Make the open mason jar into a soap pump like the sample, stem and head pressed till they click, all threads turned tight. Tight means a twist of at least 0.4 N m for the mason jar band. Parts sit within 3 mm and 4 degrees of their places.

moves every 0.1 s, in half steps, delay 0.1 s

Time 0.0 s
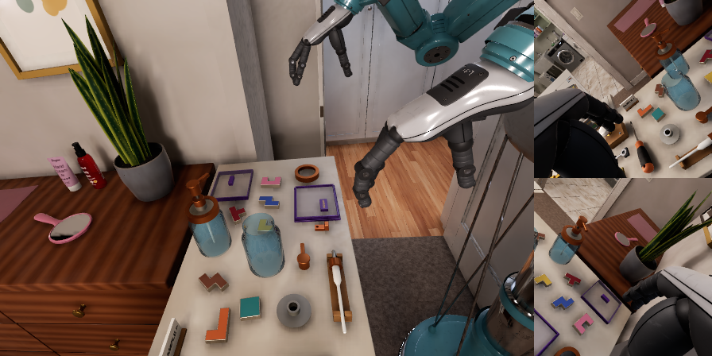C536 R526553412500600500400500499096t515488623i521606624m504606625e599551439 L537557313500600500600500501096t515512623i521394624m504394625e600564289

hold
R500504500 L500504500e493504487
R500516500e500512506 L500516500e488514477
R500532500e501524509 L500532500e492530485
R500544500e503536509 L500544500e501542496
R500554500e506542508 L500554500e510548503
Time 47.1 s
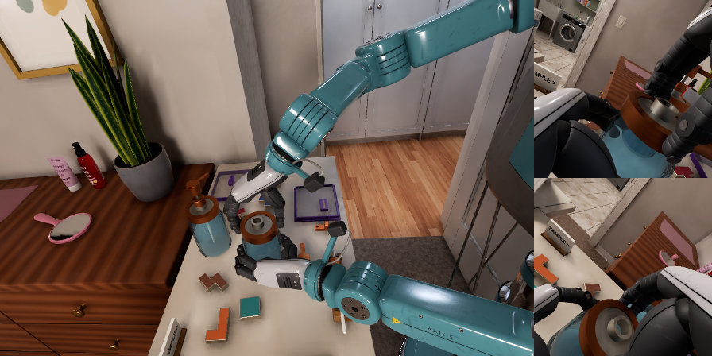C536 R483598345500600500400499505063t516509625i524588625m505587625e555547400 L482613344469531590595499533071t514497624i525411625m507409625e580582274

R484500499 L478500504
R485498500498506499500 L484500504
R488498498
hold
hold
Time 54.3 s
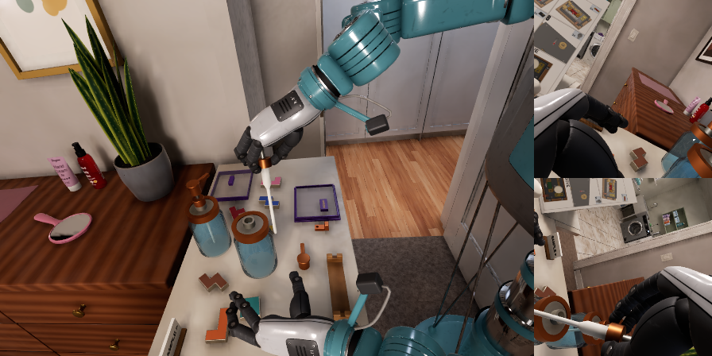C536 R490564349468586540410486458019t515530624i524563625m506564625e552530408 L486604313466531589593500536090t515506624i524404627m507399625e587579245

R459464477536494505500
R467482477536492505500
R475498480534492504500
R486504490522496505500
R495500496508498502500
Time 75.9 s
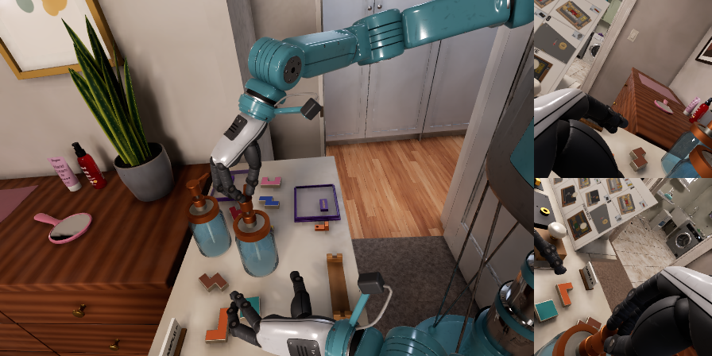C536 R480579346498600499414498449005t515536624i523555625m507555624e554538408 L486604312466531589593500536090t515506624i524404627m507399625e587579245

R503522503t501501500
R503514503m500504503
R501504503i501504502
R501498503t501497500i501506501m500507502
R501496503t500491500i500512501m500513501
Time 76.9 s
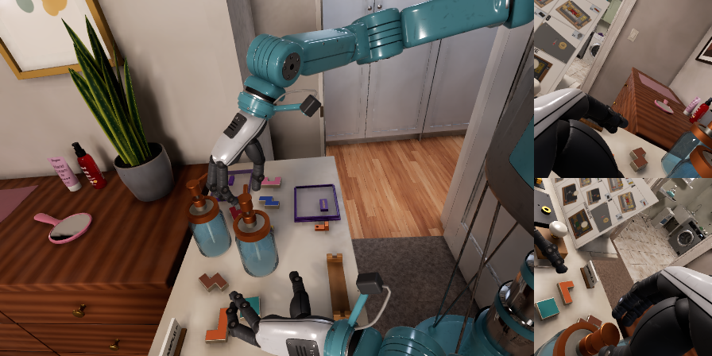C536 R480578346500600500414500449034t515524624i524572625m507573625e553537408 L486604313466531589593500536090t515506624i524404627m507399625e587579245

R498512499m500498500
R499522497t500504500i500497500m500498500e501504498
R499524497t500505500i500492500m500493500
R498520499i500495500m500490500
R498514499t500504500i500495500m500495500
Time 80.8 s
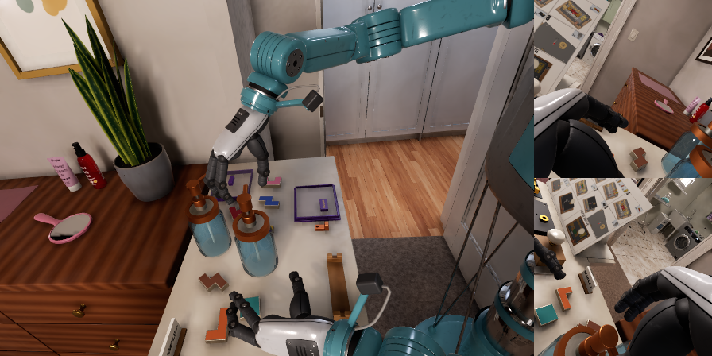C536 R483573347498600496414496449067t515506625i524588626m507588625e555536415 L486604312466531589593500536090t515506624i524404627m507399625e587579245

R560462523t500484499i500514499m500516500e515488555
R553474518t500491498i500509498e514486548
R542482513i500505499
R525492508
R508496502
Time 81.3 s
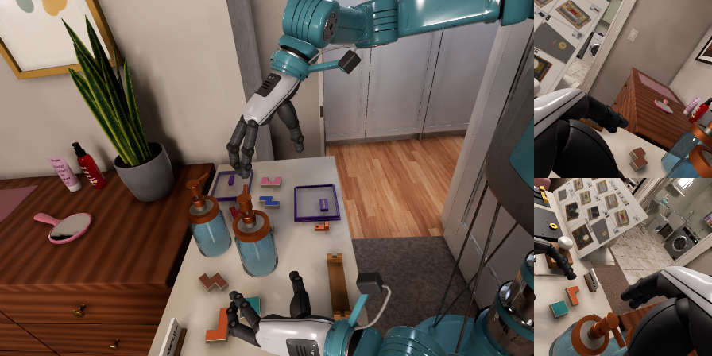C536 R495565352498600496414496449096t515488623i524605624m507606626e558534425 L486604313466531589593500536090t515506624i524404627m507399625e587579245

hold
hold
hold
hold
hold
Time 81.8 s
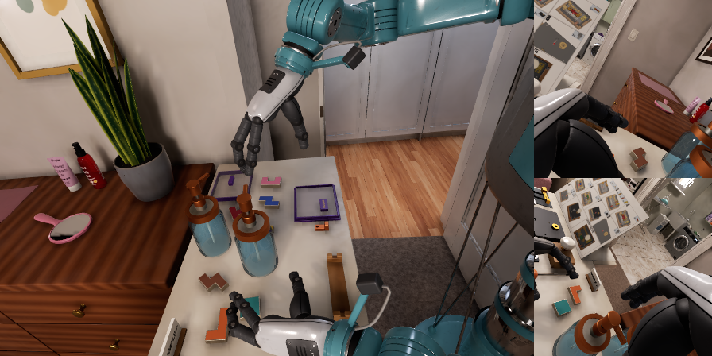C536 R496565352498600496414496449096t515488623i524606624m507606626e558534426 L486604312466531589593500536090t515506624i524404627m507399625e587579245

hold
hold
hold
hold
hold
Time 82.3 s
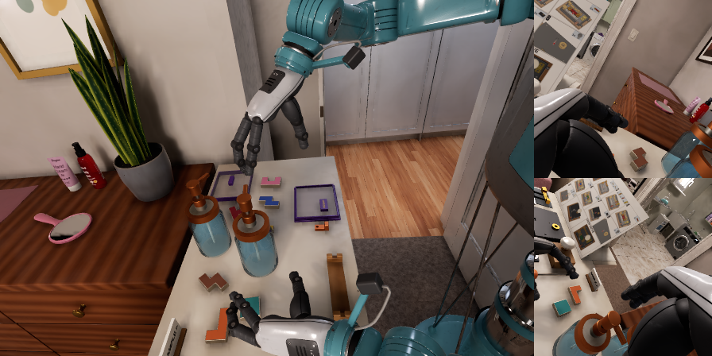C536 R496565352498600496414496449096t515488623i524606624m507606626e558533425 L486604313466531589593500536090t515506624i524404627m507399625e587579245

hold
hold
hold
hold
hold
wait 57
done
